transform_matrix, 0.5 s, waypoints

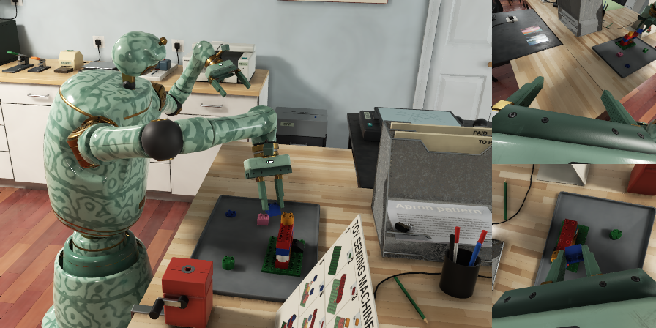R 613 -291 144, 21 -43 -88, -91 -42 -1, 30. L 415 378 263, 68 -48 -56, -64 -76 -11, 110. Base. Camera 677 -1387 720, -11 91 -39, 99 13 2
right matrix: 0.361 -0.909 0.211 0.613 -0.799 -0.418 -0.433 -0.291 0.482 -0.012 -0.876 0.144; gripper: 0.030
left matrix: 0.375 -0.635 0.675 0.415 -0.428 -0.764 -0.482 0.378 0.822 -0.109 -0.558 0.263; gripper: 0.110
base: 0.000 0.000 0.000

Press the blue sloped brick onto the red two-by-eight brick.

right matrix: -0.042 -0.999 -0.002 0.647 -0.872 0.038 -0.488 -0.350 0.487 -0.019 -0.873 0.128; gripper: 0.000
left matrix: 0.373 -0.636 0.676 0.416 -0.428 -0.764 -0.483 0.379 0.823 -0.109 -0.557 0.263
base: 0.000 0.000 0.001
